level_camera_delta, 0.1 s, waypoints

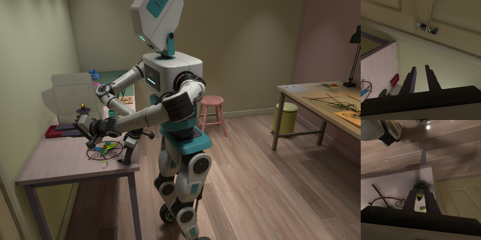R -295 782 1134, -33 94 5, -16 0 -99, 24. L -495 496 937, -93 20 29, -31 -87 -39, 29. Base. Camera 1579, -1 43 90, 100 2 0

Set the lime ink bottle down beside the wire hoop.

R500485500500499500508 L500500501499500500500 B500500500
